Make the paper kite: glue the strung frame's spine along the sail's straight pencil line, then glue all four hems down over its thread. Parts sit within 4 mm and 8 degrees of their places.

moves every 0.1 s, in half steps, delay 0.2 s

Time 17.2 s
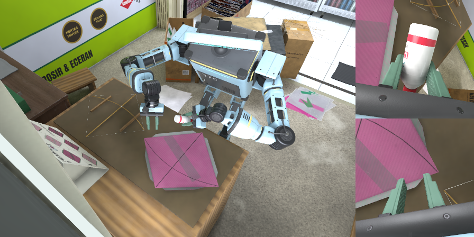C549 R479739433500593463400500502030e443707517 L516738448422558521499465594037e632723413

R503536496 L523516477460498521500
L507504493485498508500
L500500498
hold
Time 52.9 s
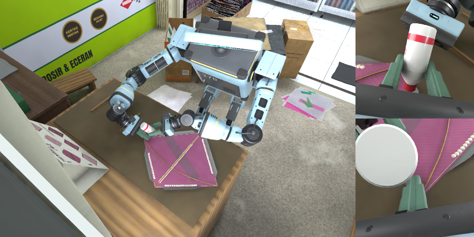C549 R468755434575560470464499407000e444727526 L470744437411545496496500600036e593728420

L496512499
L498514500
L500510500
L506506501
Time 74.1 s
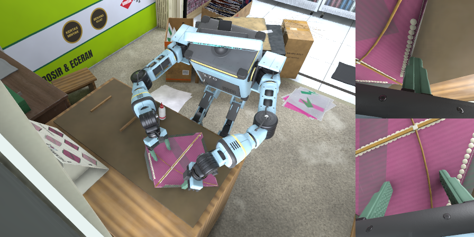C549 R489756410528592472431500428080e456713501 L514754367459591498504499400000e600697411

L499518508
hold
hold
hold
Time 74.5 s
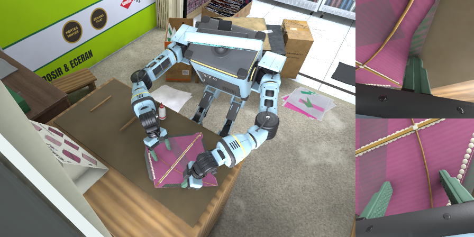C549 R489756410528592472431500428080e456713501 L514756369458591497504499400000e601698411

hold
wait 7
R500508500 L499510504
R500498500 L499498504
R500484500 L499484504
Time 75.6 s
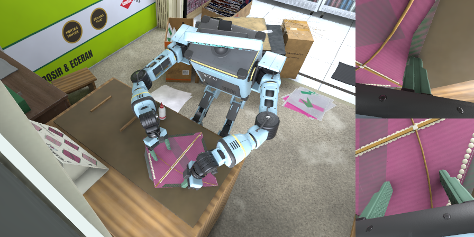C549 R489756410528592472431500428080e456713501 L514756369458591498504499400000e601698410

R500464498 L500468502
R498454500 L502458500
R500470500 L500472498
hold
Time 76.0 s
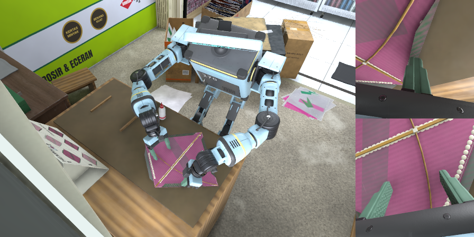C549 R488751410528592472430500428081e456710500 L514751369459591498503500400000e602695410

hold
R500500500 L500500500
R496498499500504500460 L503500504500502500540
R469496480500520500460 L506500517500514500540
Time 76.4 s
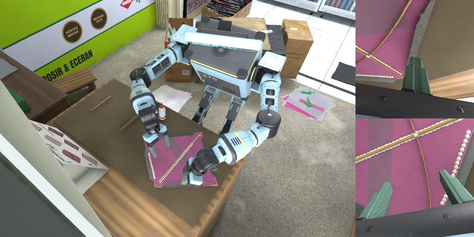C549 R488749410528592472430500428081e456710500 L514749369459591498503500400000e602694410

R440494461500538500460 L512502533500528500540
R427490455500548500500 L515504540500534498540
R427490455500548502500 L515504540500534498540
R434496458502544502460 L515504540500534500538
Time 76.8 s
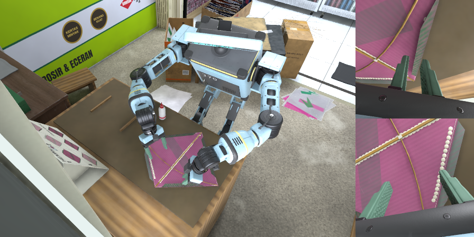C549 R478747404521592467415500447067e457707498 L516749375460591505486499401042e605695410

R443504465500536502460 L516504542502534498500
R463520479500522502462 L517504540502534498500
R481530490 L515502538500534498500
R494522497 L509502523500520500500
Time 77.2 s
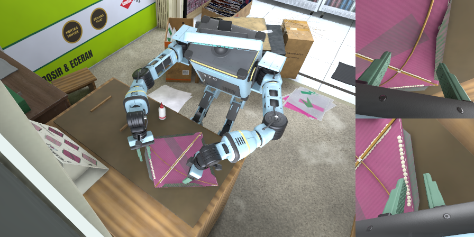C549 R467747397512592464405501470016e462705493 L519750383463592514464500407080e609696409

L503500508
hold
hold
R502518502500502500500 L500518500e498500500
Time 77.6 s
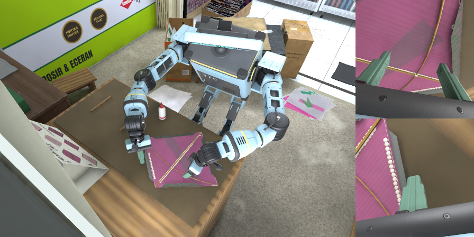C549 R465751396511593464404500471000e463706493 L521750387465592518453499412080e610696409

R506534501 L500536500
R508528503 L500536500
R512510502 L500526500
R510500503 L502514500
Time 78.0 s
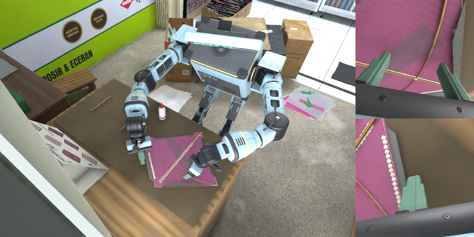C549 R466756396511593464404500472000e463708493 L521755387465592518453500412080e610698409

R506496501
R506494501
R508492503
R513490504
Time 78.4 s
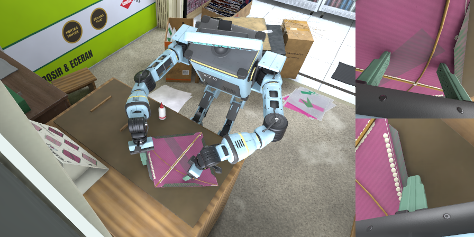C549 R468755397511593463404500473000e462708494 L521757387465592518453500412080e610698409

R517492504
R521496503
R521502505
R521508505
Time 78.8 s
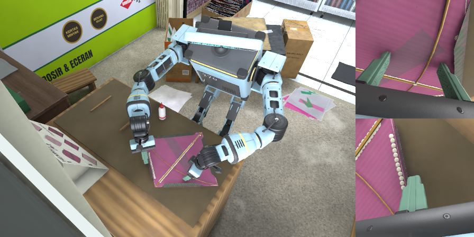C549 R470754398510593463404500473000e461708495 L521757387465592519453500412080e610698409

R519514504
R514516502
R510516501
hold
